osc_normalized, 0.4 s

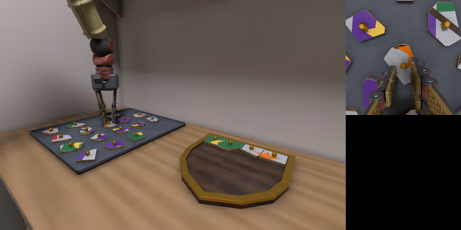R 665 50 36, 0 0 -100, -49 87 0, 24. Base. Camera 127 -460 265, 88 37 -29, 39 -92 1

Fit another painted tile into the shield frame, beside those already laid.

[-0.002, 0.001, -0.007, -0.002, 0.003, 0.000, 1.00, 0.000, 0.000, 0.000]
